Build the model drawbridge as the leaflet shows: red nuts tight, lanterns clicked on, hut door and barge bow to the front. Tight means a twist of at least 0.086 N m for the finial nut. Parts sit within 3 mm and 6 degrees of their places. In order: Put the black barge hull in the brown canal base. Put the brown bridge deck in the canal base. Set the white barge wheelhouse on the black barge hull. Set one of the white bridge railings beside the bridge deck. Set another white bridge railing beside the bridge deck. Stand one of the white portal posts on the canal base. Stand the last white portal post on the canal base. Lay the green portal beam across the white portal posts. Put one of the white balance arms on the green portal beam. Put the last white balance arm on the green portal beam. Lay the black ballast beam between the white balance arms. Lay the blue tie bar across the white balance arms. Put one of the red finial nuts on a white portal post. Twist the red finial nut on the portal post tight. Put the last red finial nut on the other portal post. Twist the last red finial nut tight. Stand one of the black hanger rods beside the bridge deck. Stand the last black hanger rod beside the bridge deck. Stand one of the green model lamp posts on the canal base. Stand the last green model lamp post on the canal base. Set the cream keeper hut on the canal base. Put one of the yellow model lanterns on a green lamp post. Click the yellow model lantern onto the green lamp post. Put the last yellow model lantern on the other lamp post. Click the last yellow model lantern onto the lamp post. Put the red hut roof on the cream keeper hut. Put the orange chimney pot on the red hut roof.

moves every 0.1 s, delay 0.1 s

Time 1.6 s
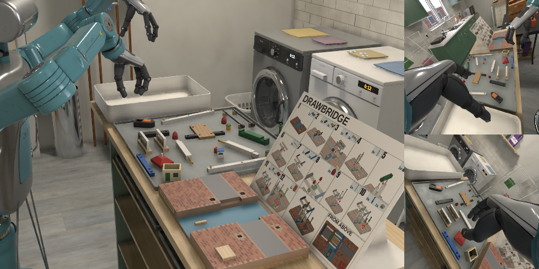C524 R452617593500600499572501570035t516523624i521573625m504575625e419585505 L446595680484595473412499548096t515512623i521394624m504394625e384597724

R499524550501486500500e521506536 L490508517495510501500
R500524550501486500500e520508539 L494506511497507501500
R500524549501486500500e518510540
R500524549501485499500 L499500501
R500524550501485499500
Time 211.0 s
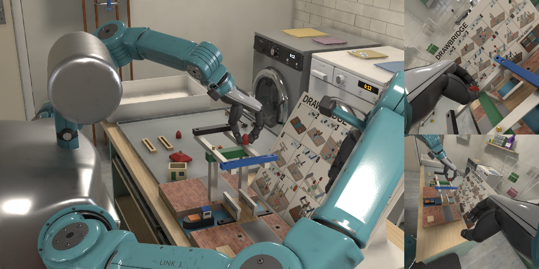C524 R554599427466593516541500591032t515523624i521570625m504570625e520600361 L528625528500600500402500482011t515466624i521440625m504440625e446576567

L500500501499551500500
L501500502499551500500e509533512
L501500502500552501500
L500500501500554501500
L500501500500555500500
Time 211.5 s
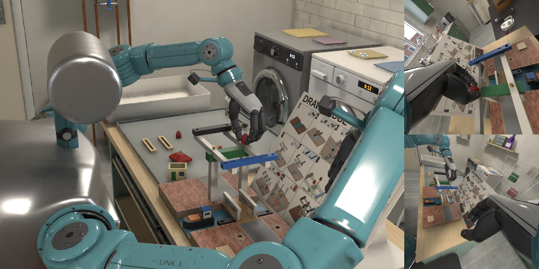C524 R554599427466593515541500591032t515523624i521570625m504570625e520600361 L528625529500600501429499571011t515466624i521440625m504440625e448593575

L501501500500554500500
L501500500500552501500e543505468
L500501500500550501500t500489497i500507498e541496462
L500500499500534501500t500495499i500503500m500501500
L500499499501513501500t500501500i500499500m500499500
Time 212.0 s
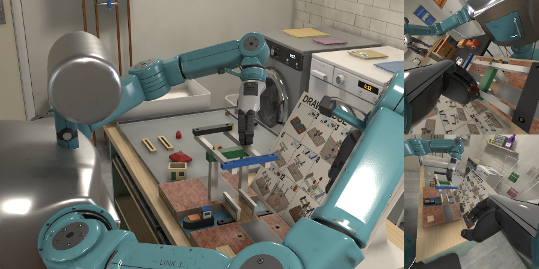C524 R554599427466593515541500591032t515523624i521570625m504570625e520600361 L528625529501600499516501599011t515466624i522440625m504440625e468598562

Lt500501500m500499500
Lt500502500i500498500m500498500
Lt500502500i500498500m500498500
Lm500498500
hold
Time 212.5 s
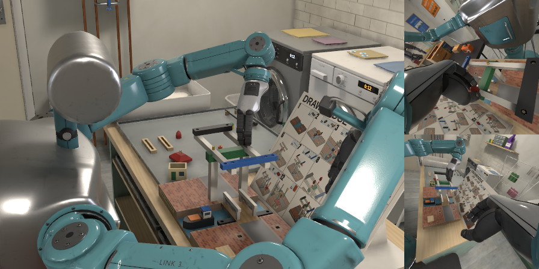C524 R554599427466593515541500591032t515523624i521570625m504570625e520599361 L528625529500600500521500598017t515469624i522437625m504437625e471598558

Lt500502500m500498500
L500500500500497500500t500502500i500499500
L499500500500483500500t500502500i500498500
L499499500500467500500m500499500e471497528
L499499500500456500500t500501500
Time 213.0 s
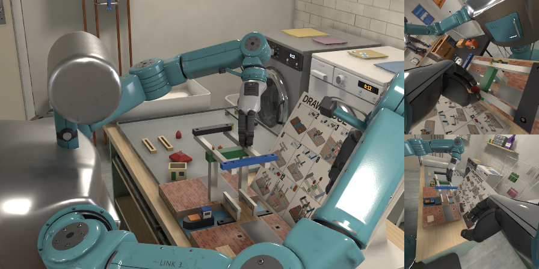C524 R554599426466593516541500591032t515523624i521570625m504570625e520600361 L528625529500600500504500600021t515471624i522435625m504435625e469598561

L499500500500449500500
L500500500500446499500e458488523
L500499499499446499500
L499499498499447499500
L500500499500447499500e479474498
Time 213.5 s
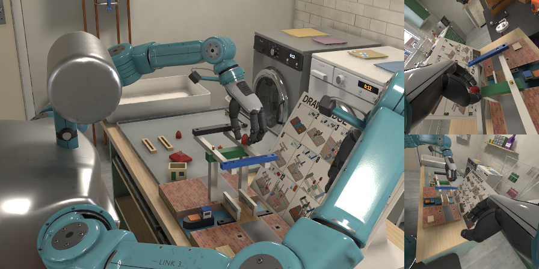C524 R554599427466593516541500591032t515523624i521570625m504570625e520600361 L528625529499600501420499561023t515472624i522434625m504434625e449592574

L501500499500448499500
L501499499499448499500
L500499499500447499500e509468475
L501500500500446500500
L501500499500446500500e524472461
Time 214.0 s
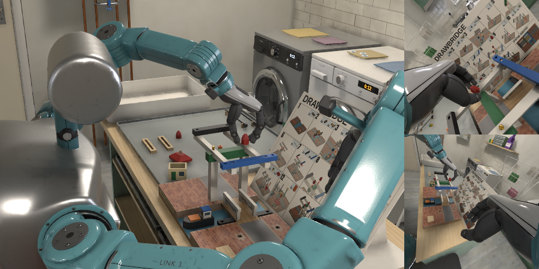C524 R554599427466593515541500591032t515523624i521570625m504570625e520600361 L528625528500600500405500467023t515472624i522434625m504434625e446577568

L501500500500446500500
L501500500501445500500e531485455
L501500500501445501500
L501500499500446501500
L500501499500446500500t500499500i500501500m500502500e532508462
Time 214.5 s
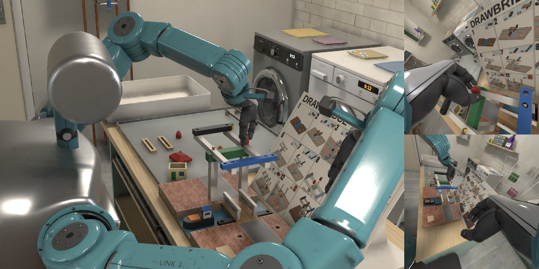C524 R554599426466593515541500591032t515523624i521570625m504570625e520600361 L529624529500600500478500402023t515472624i522434625m504434625e460568545

L500501500500448500500t500496500i500504500m500505500
L500500499500453500500
L500501500500470501500t500496500i500504500m500505500
Lt500497500i500504500m500505500
Lt500501500i500504500m500500499
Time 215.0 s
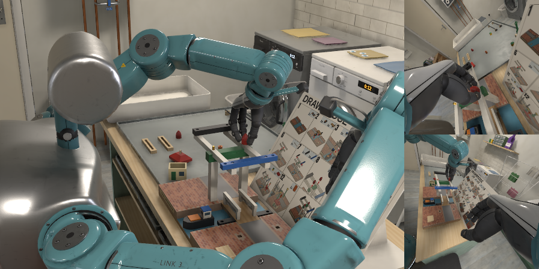C524 R554599427466593515541500591032t515523624i521570625m504570625e520600361 L529625529500600500552500415015t515468624i522438625m504439625e474574531

L500501499500502500500t500498499i499501499m500501499
L501501499500514500500t501491498i499503499m500502499e492492504
L500500500500530500500t501488497i499504498m500503499
L499500500500542500500t501490497m500503499
L499500500500550500500t501490497i500507498m500504498e471485530
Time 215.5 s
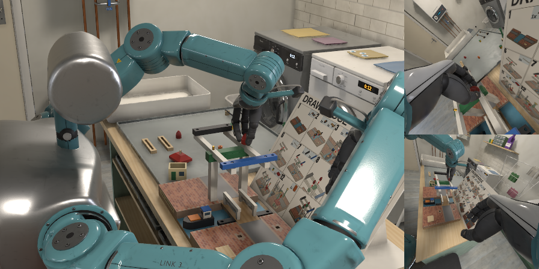C524 R554599426466593516541500591032t515523624i521570625m504570625e520600361 L529625529500600500524500403012t515466624i521439625m504440625e471572533

L499500500500553500500t500489496i500508497m501505498
L499500500499554500500t500488496i500509497e467497540
L499500500499554500500
L499500500499554500500m500505498
L499500500499553500500e471520542
